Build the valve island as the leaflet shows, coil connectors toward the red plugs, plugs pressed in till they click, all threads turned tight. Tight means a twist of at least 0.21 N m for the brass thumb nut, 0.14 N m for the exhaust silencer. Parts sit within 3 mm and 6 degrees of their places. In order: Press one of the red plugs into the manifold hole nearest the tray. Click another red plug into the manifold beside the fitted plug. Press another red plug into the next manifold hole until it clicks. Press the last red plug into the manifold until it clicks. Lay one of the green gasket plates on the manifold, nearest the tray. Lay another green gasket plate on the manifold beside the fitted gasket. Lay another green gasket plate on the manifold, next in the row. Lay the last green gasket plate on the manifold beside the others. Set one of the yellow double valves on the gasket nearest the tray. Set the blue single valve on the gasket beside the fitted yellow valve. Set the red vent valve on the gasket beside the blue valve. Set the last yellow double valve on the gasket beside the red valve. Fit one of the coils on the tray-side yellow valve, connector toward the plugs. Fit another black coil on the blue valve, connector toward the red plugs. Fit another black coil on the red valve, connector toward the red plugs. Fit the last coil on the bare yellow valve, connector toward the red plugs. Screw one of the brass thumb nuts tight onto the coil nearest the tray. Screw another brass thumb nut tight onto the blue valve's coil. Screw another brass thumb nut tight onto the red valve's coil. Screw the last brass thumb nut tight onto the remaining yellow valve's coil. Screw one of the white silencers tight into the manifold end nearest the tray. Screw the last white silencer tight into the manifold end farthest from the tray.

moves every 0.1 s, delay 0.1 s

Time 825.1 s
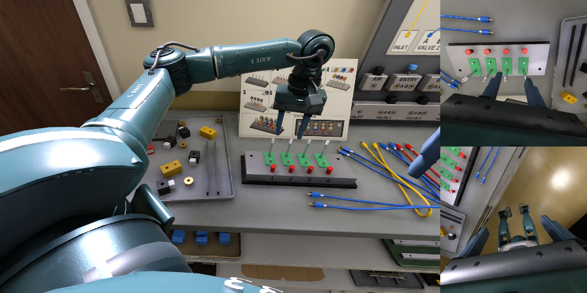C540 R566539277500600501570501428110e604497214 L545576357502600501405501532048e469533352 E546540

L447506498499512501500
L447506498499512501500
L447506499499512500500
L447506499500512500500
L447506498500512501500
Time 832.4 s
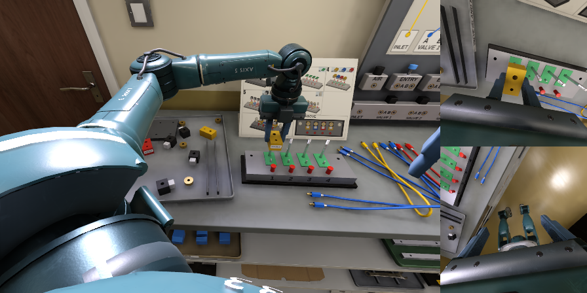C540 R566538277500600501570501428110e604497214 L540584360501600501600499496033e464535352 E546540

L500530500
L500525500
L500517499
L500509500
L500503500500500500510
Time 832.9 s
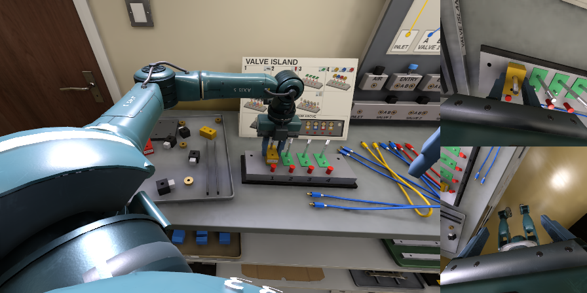C540 R566538277500600501570501428110e604497214 L540596360501600501600499496033e464541352 E546540

L500502500500500500509
L500501500
hold
hold
hold
L500488500
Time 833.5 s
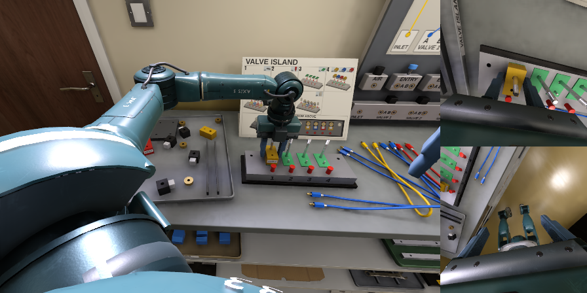C540 R566538277500600501570501428110e604497214 L540597360501600501600499496042e464541352 E546540

L500476500
Re501500500 L500466500e501483500
L499462500
L492467500500499500500
L483477500499497500506
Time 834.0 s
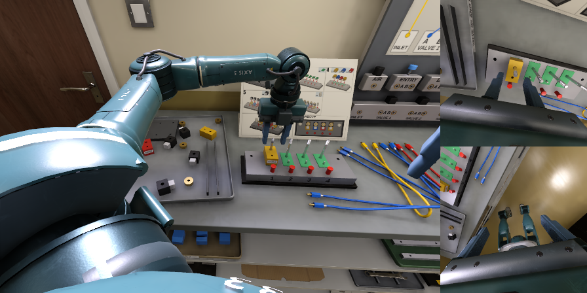C540 R566539277500600501570501428110e604497214 L539582359501600501600499496042e464536352 E546540

L468488501500494500500
L456497501500492501500
L449503501500491501500
L448507501500491500500
L448509501500491500500
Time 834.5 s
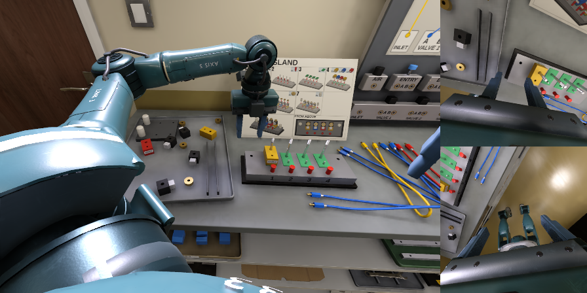C540 R566539277500600501570501428110e604497214 L518579360501600501600499509048e446535351 E546540

L448509501499491500500
L447509501499491501500
L448509501500491501500
L448509501500491500500
L447508501500491500500
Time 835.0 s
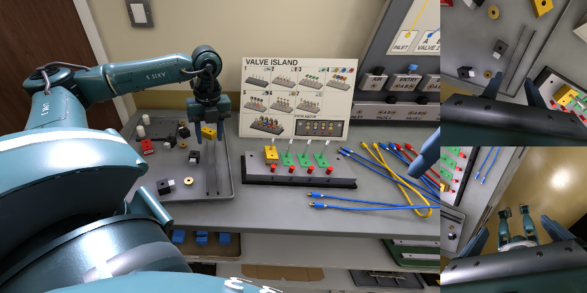C540 R566539277500600501570501428110e604497214 L490584361501600501597498526048e420538339 E546540

L448508501500491501500
L448509501500491501500
Re500500500 L448509501499491500500e470506463
L448508501499491500500
L448508502500491500500
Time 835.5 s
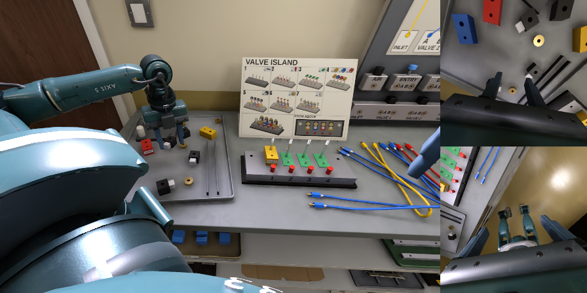C540 R566539277500600501570501428110e604497214 L461589361502600501591498542048e400540320 E546540

L448509501500490501500
L449509501500490501500e484503466
L451510501500492501500e487504469
L457511501500493500500
L466513501500494500500
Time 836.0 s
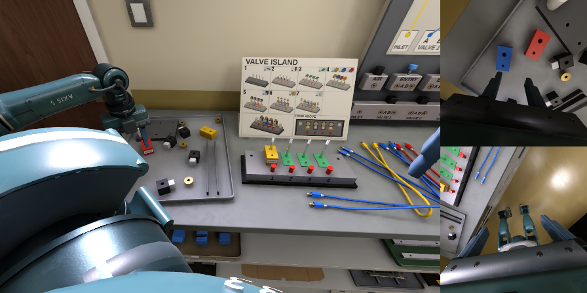C540 R566538277500600501570501428110e604497214 L433594362501600501582498557048e390542301 E546540

L480515500500496501500
L492514500
L498508500
hold
L500500500
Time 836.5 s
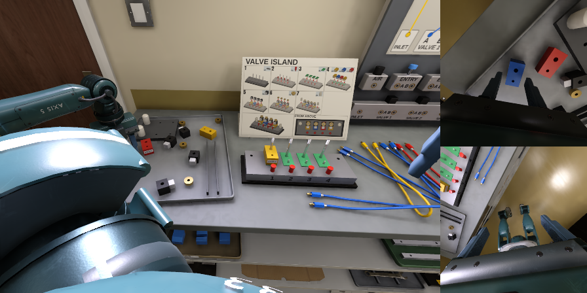C540 R566538277500600501570501428110e604497214 L426600362501600501580499561048e388542296 E546540

hold
L500502501
L501509502500500499500
L501516502e501505502
L501517501
L501515501
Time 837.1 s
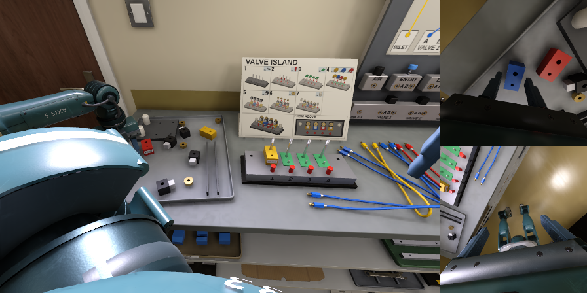C540 R566539277500600501570501428110e604497214 L426605363501600501580498561048e388543297 E546540

L500509500
L500503500
hold
L500500500501500500460
L500500500500500500460
L500500500500500500460
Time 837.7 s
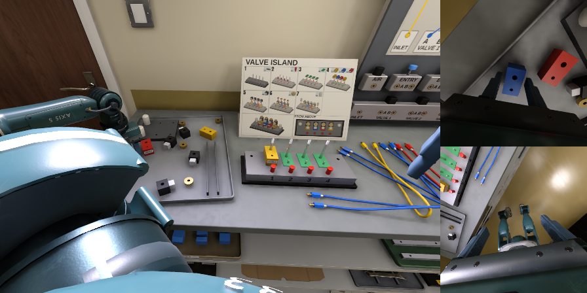C540 R566539277500600501570501428110e604497214 L426608363501600501580498561047e389543297 E546540

L500500500500500500462
hold
hold
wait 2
L500488500
L501477500
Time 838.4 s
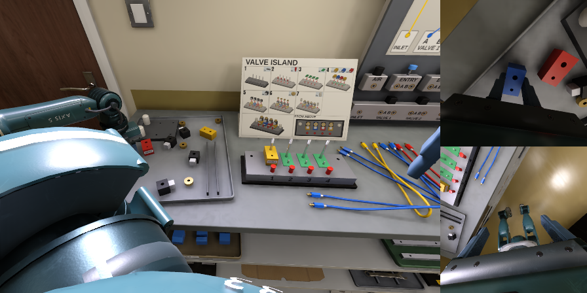C540 R566539277500600501570501428110e604497214 L426608363501600501580498561033e389543297 E546540

L507472499500501500500
L517472499500503500500e502500507
L531475500500505500500e506503517
L544480500500507500500
L551485499500508500500
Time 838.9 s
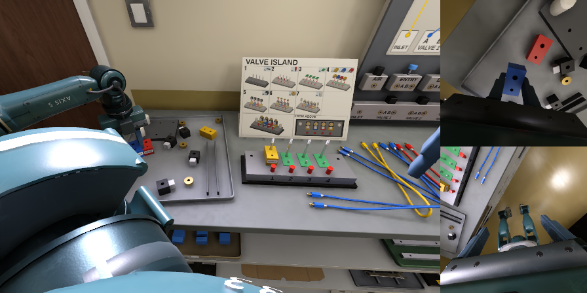C540 R566539277500600501570501428110e604498214 L436594363502600502583498556033e390543300 E546540

L554489498500508500500
L554489499500509500500
L553490498500509500500
L553490498500508499500
L554490499500508499500
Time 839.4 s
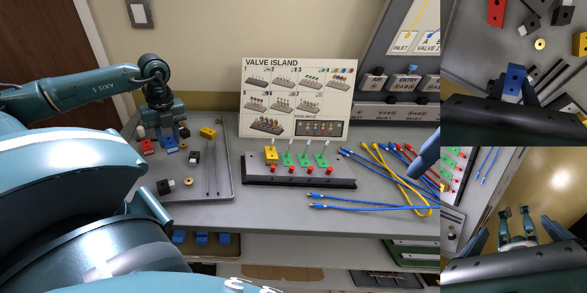C540 R566539277500600501570501428110e605497214 L465587362501600501591498542033e399540319 E546540

L554490499500509500500
L553490499500509500500
L553490499500508499500
L553490499500508499500
L554490498500509500500
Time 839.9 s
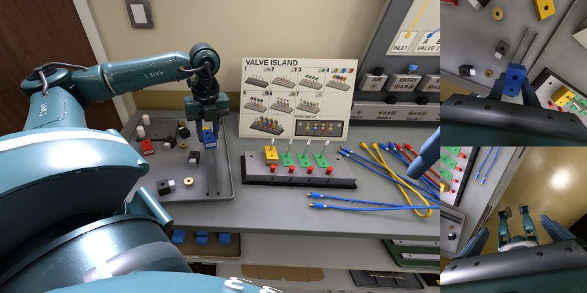C540 R566539277500600501570501428110e605497214 L494582361501600501596498527033e419538339 E546540

L554489498500509500500e548491522
L553489499500508499500
L553490499501508499500
L553491498500508500500
L553490499500509500500
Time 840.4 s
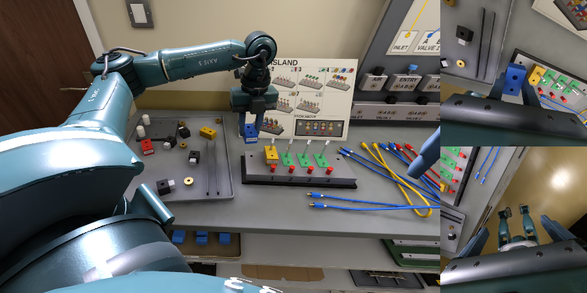C540 R566539277500600501570501428110e604497214 L524576360501600501599499511033e446534350 E546540

L553490499500509499500
L550492499501508499500
L543497499501507499500
L534502499501505499500
L520508500500503500500
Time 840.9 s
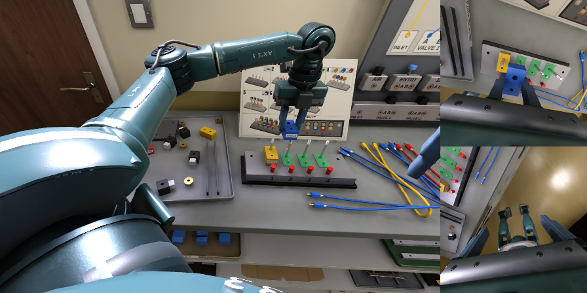C540 R566539277500600501570501428110e604497214 L550572359501600501600499497033e473532351 E546540

L507512501
L501509501
hold
hold
hold
L500504499
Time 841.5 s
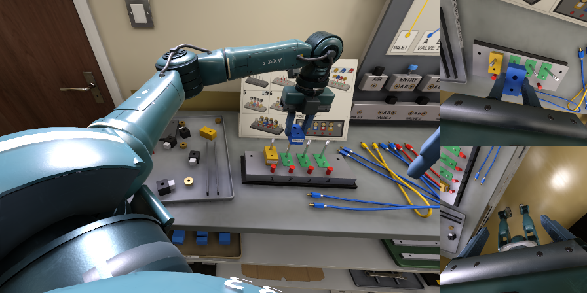C540 R566539277500600501570501428110e604497214 L553576359501600501600499495033e478533351 E546540

L500508499
L500510499
L500509499
L500506500
hold
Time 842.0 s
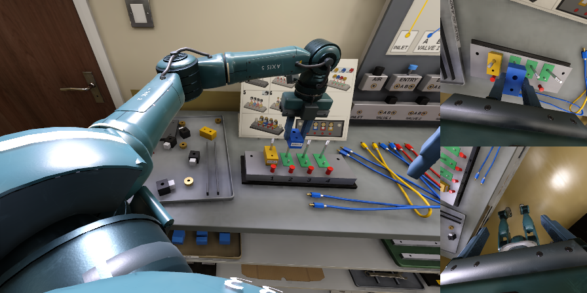C540 R566539277500600501570501428110e604497214 L553580359501600501600499495033e478535351 E546540

hold
hold
L500511499
L500523500e497505500
Re500500500 L500529500e498509501
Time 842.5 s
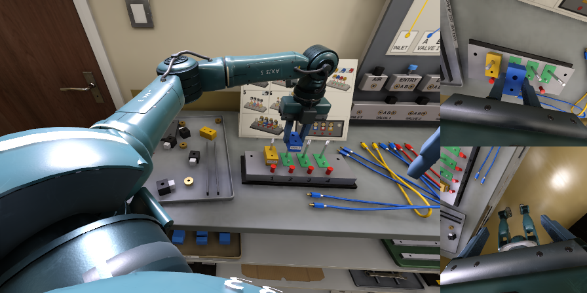C540 R566538277500600501570501428110e605497214 L553584359501600501600499495033e478536351 E546540

L500528500
L500525500
L500520500
L500509500
L500503500501500499510
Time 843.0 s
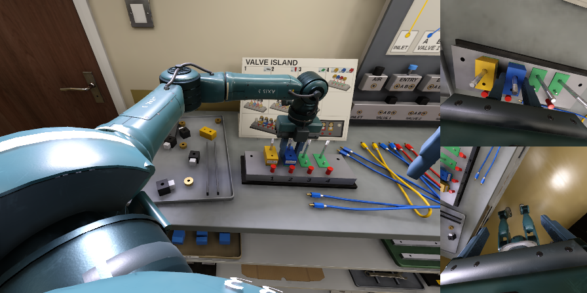C540 R566539277500600501570501428110e604497214 L553597359501600501600499495033e478541351 E546540

L500501500500500500509
hold
L500500500500500500500
hold
hold
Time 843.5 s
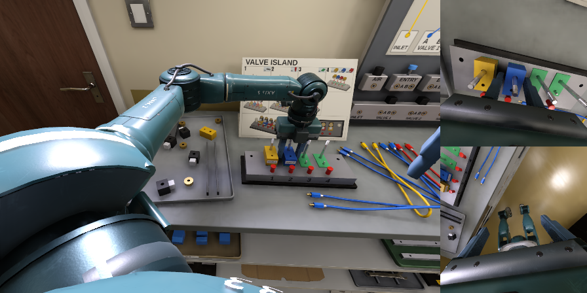C540 R566539277500600501570501428110e604497214 L554597359502600501600498495042e478542351 E546540

L500488500
L500475500
L500464500
L499458500
L495463501
